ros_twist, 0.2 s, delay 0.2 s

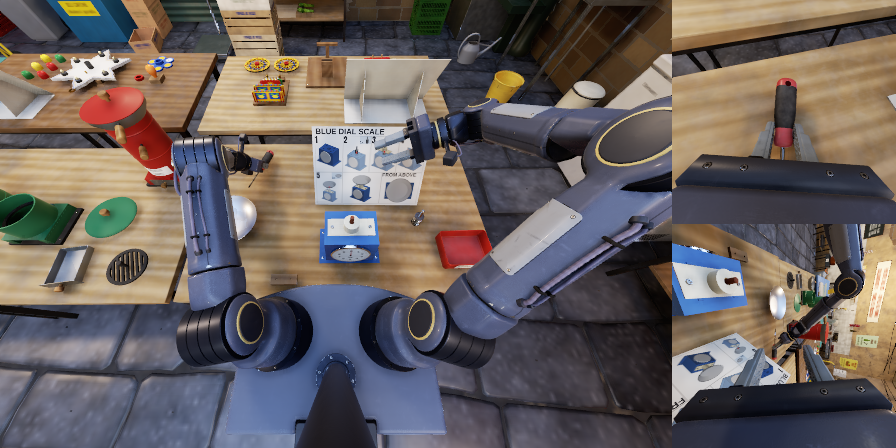R 479 -124 356, 1 89 -45, -2 45 89, 54. L 722 321 49, 60 -24 -77, -36 -93 0, 27. Base. Head 0 62. Camera 38 0 788, 47 0 -88, 0 -100 0

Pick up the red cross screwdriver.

right_twist: {linear: {x: 0.000, y: 0.000, z: 0.000}, angular: {x: 0.00, y: 0.00, z: 0.00}}
right_gripper: {position: 0.054}
left_twist: {linear: {x: -0.003, y: -0.004, z: 0.099}, angular: {x: 0.00, y: 0.00, z: 0.00}}
left_gripper: {position: 0.000}
cmd_vel: {linear: {x: 0.000, y: 0.000}, angular: {z: 0.00}}
head: {pan: 0.00, tilt: 0.00}
